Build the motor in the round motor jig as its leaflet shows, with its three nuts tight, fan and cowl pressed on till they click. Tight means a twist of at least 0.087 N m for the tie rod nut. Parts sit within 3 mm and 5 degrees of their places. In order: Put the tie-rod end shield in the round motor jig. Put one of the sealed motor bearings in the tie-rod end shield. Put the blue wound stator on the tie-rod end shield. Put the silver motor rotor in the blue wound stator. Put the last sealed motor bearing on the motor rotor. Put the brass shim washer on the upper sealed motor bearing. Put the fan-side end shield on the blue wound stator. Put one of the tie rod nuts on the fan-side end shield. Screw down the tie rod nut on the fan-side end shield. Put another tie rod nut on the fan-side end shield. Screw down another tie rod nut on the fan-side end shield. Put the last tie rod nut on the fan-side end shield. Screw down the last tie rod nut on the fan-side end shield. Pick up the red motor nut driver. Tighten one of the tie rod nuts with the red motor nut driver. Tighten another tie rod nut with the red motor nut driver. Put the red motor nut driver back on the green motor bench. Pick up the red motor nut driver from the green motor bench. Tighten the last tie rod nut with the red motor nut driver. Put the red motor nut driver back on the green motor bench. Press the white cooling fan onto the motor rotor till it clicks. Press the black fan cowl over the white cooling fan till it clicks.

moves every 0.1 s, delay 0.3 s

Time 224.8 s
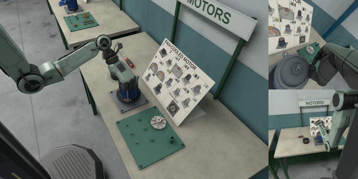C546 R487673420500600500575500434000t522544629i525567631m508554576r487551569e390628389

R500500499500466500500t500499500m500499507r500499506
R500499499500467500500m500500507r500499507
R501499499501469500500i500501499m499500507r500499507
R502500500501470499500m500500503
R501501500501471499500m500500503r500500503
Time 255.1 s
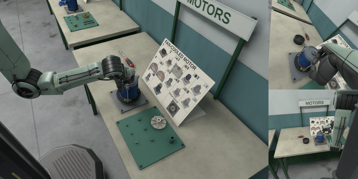C546 R483666418501600500525500597000t522545629i524568631m508554576r486551567e397627383

R493495530500473501500
R493495530501473501500
R494495529501474501500
R495496525500478500500
R495496520500482500500
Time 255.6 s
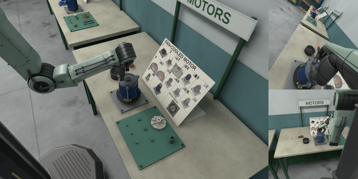C546 R479663435500600500475500597000t522545629i524568631m508554576r486551567e411623390

R497498511501490501500
R499499503501497501500
hold
hold
R500509500
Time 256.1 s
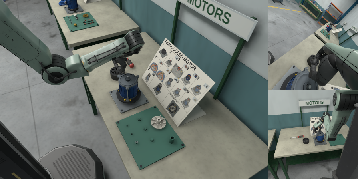C546 R476661445500600500446500584000t522545629i524568631m508554576r486551567e418620395

R500518501
R500521501
R500518500500500499500
R500512500
R499506500
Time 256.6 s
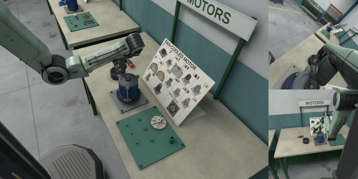C546 R476666445499600500446499584000t522545629i524568631m508554576r486551567e417620395

R500503500
R500503500
R500504500
R500504500
hold
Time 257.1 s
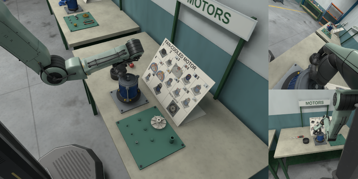C546 R476671445500600500446500584000t522545629i524568631m508554576r486551567e416621395

hold
R500501500500501500500t501510495i502490495
R500501500500505500500t501511494i502489494
R500501500500521500500t502511494
R500501499500539500500
